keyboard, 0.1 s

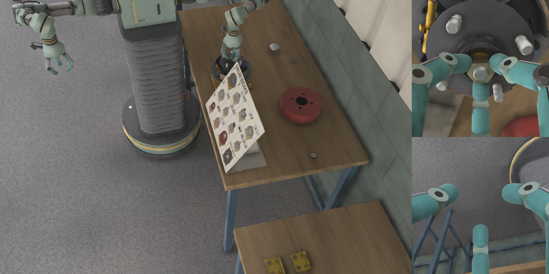R -654 1246 1342, 0 100 0, 58 0 81, 50, tips 0 -33 147, 29 16 147, -29 17 147. L 130 1368 1556, 1 100 1, 48 -1 88, 21, tips 0 19 147, 15 -9 147, -16 -9 147. Base. Camera 1518, 0 80 61, 100 0 0

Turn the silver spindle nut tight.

L> d1 e11 x18 thumb 0 -9 -6 index -11 6 -9 middle 10 6 -9
